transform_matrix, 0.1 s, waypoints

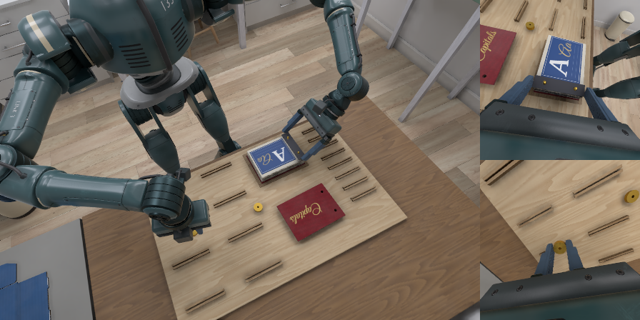R 527 -181 95, 0 -1 -100, 41 91 -1, 24. L 475 196 59, -12 -69 -71, -98 19 -1, 99. Base. Camera 750 -141 700, -45 23 -86, 58 81 -8
right matrix: -0.910 0.414 -0.002 0.527 0.414 0.910 -0.012 -0.181 -0.003 -0.012 -1.000 0.095; gripper: 0.024
left matrix: -0.144 -0.982 -0.122 0.475 -0.695 0.188 -0.693 0.196 0.704 -0.015 -0.710 0.059; gripper: 0.099
base: 0.000 0.000 0.000

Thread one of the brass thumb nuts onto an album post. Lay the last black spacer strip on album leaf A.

right matrix: -0.916 0.401 0.001 0.526 0.401 0.916 -0.012 -0.180 -0.005 -0.010 -1.000 0.095; gripper: 0.018
left matrix: -0.140 -0.982 -0.126 0.474 -0.698 0.188 -0.691 0.196 0.703 -0.009 -0.711 0.059; gripper: 0.110
